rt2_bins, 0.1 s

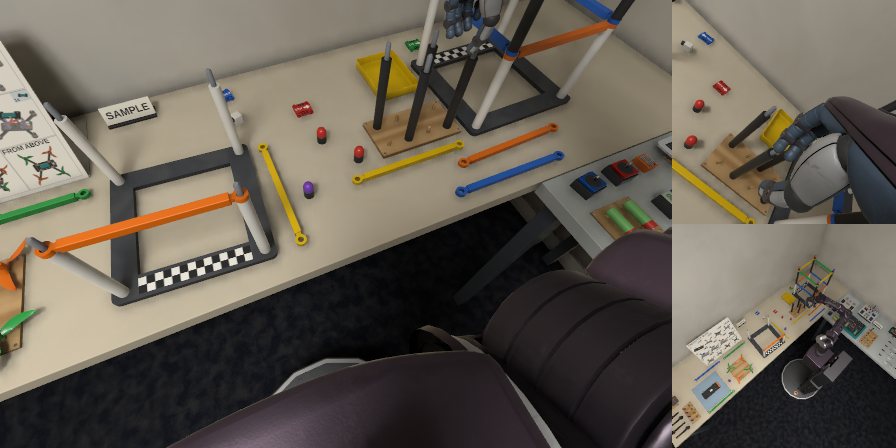R 448 -356 1063, 0 1 -100, 100 5 1, 28, tips 13 19 104, 18 59 105, 3 59 105, -11 59 102, -23 61 92. Base. Head -23 60. Camera 111 -29 1328, 45 -19 -87, -39 -92 0

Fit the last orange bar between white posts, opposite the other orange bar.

0 126 109 130 128 129 127 167 128 128 128 128 128 128 128 128 128 128 128 128 128 128 128 128 128 128 128 128
